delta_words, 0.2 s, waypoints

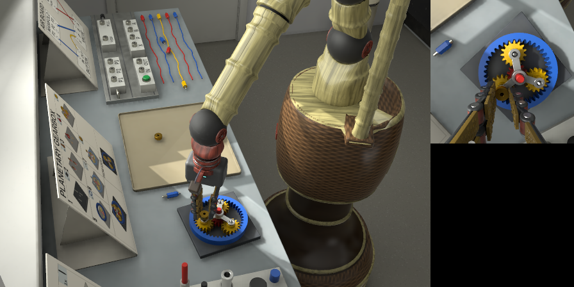R 12 1007 850, 0 100 0, 96 0 -27, 22. Base. Camera 1085, 3 67 74, 100 -4 0

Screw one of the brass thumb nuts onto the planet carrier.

R right 1 cw 12 open 7 B500499500
